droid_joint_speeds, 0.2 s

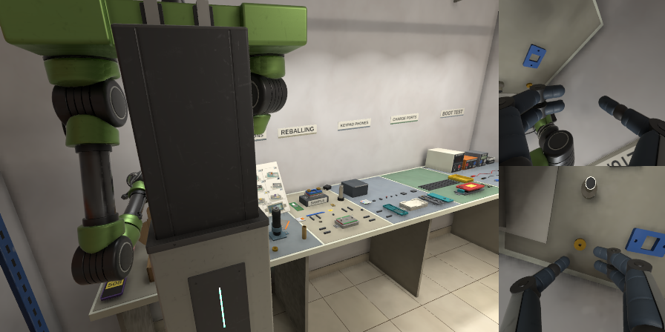R joints -29 31 58 -40 -91 -88, 611 -9 857, 0 0 -100, -45 89 0, 35, tips 0 -27 145, 12 25 146, -12 25 146. L joints -12 -24 133 -55 -46 -100, 496 223 1033, 73 0 -68, 52 65 56, 44, tips 0 31 129, 12 -30 130, -12 -30 130. Torso joints 684. Base. Camera -582 39 1411, 92 -28 -28, -31 -95 -7

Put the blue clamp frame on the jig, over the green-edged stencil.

[0.00, 0.00, -0.05, 0.00, 0.04, 0.03, 0.72, 0.000, 0.000, 0.000, 0.000, 0.000, 0.000, 0.000, 0.000, 0.000, 0.00, 0.00, -0.01, 0.00, 0.00, 0.00, 0.65, 0.000, 0.000, 0.000, 0.000, 0.000, 0.000, 0.000, 0.000, 0.000, 0.002, 0.000, 0.000, 0.00]
